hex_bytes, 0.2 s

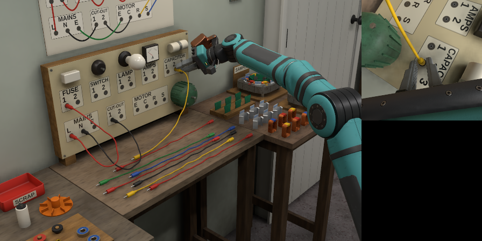R -15 512 1610, -89 39 23, -45 -77 -45, 19. Base. Camera 723, -1 41 91, 100 3 0

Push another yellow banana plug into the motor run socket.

80380878C7F28057D4D36800800800
